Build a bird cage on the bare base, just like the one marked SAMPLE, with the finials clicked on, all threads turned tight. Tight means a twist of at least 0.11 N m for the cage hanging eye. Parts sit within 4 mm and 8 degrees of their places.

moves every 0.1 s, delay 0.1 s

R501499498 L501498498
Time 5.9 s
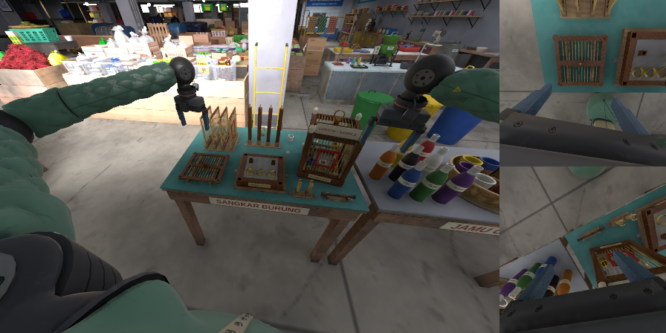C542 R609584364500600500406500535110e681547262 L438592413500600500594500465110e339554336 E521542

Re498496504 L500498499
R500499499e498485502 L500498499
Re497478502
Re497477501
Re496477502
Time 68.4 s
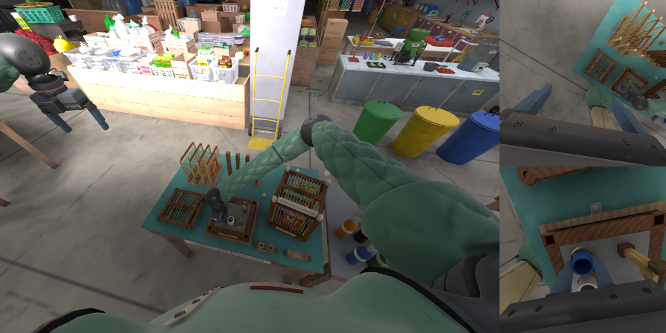C549 R460720343500600500517500599035e561592367 L359589364500600500599500513110e308551250 E493549

hold
R501499499
hold
hold
hold
R501498499
hold
hold
R501499499
R501499499500500500517
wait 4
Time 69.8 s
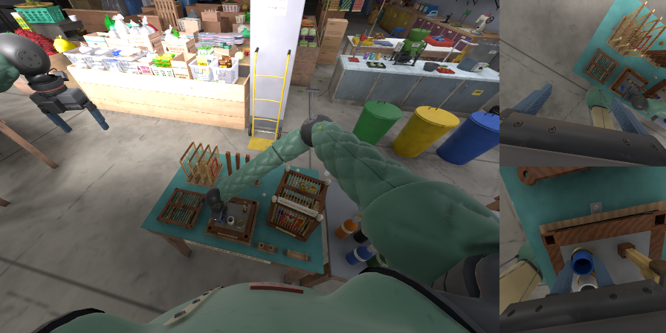C549 R460720343500600500517500599035e561592367 L359589364500600500599500513110e308551250 E493549

hold
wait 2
R501496499
R501488500
R502476501
R505461503500501500500
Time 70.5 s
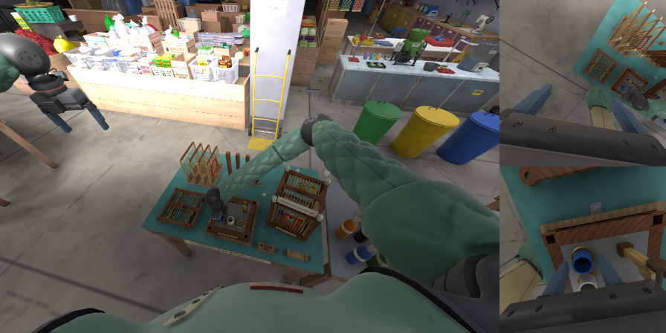C549 R460718343500600500517500599052e561591368 L359589364500600500599500513110e308551250 E493549

R510450507499502500500e514466508
R517447515499503500500
R524450521499504499500
R531454526499505499500
R535460528498505499500
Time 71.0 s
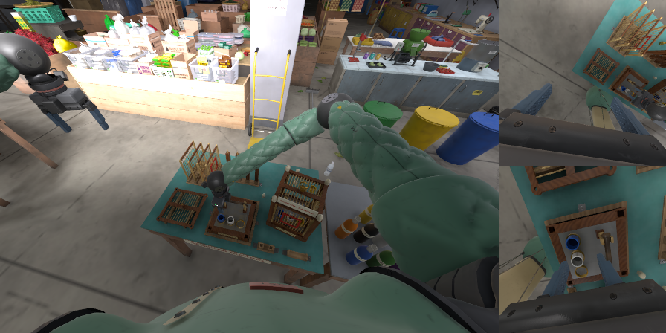C549 R467694350500600499522501598052e573573371 L359589364500600500599500513110e308551250 E493549

R539463531498506498500e535470497
R542466532498507498500
R543471531498507498500
R545473530499506498500
R548474529499507498500e537482489
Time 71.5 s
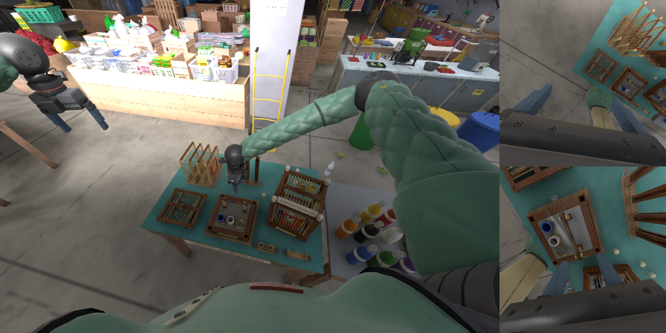C549 R487675367502600496533503594052e596557368 L359589364500600500599500513110e307551249 E493549

R550476528498508498500e535483487
R551478527498507498500
R552479525499507497500
R554480523499508497500
R555481522499508498500e532490482
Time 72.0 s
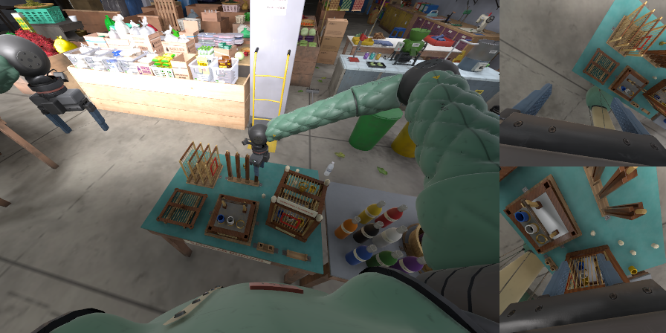C549 R513663382505600493545504589052e619548359 L359590364500600500599500513110e307551249 E493549

R557484520498507497500e530491482
R558486518498507497500e529494481
R558490515499508497500e527496481
R561494514499508497500e527499480
R561499511499508497500e526502480
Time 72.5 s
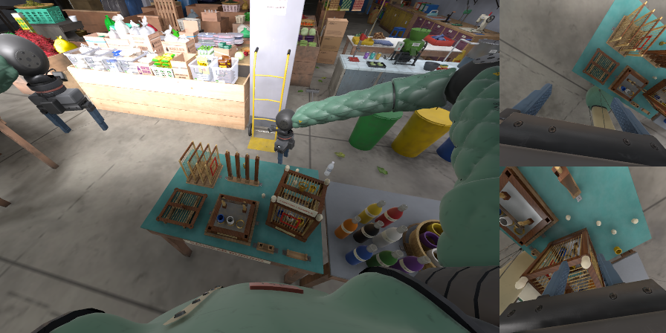C549 R543655394508599489558504581052e639542347 L358589364500600500599500513110e307551249 E493549

R560506509499508497500e521506483
R558513507499507497500e519508484
R555519505499506497500e519522484
R551527503499506497500e515528487
R546535500500506498500
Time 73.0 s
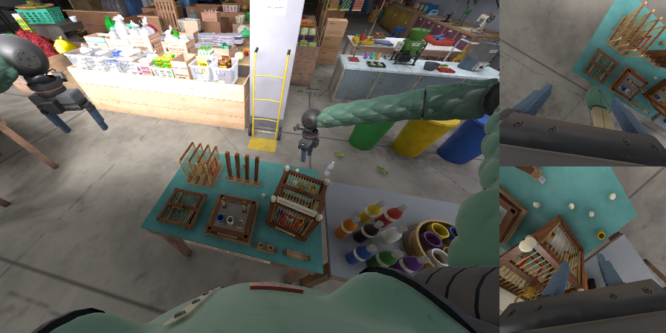C549 R574660399512598485569503572052e654546334 L358590364500600500599500513110e306551249 E493549

R539540500500505498500
R535544500500504498500
R527551499500503499500
R522554498500502499500e487525512
R517557498e482526516
